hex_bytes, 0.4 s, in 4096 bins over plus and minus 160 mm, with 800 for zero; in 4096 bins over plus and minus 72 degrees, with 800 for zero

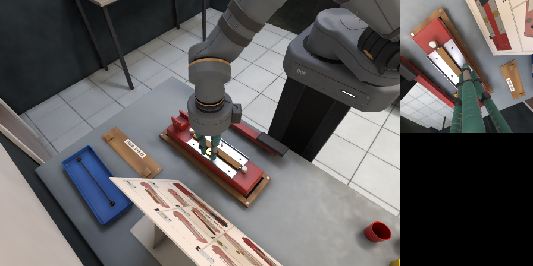R 13 568 357, 1 100 0, -54 1 -84, 21. Base. Camera 665, -2 80 59, 100 3 0

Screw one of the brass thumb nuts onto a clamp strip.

7FF80380B80780878DE77800800800
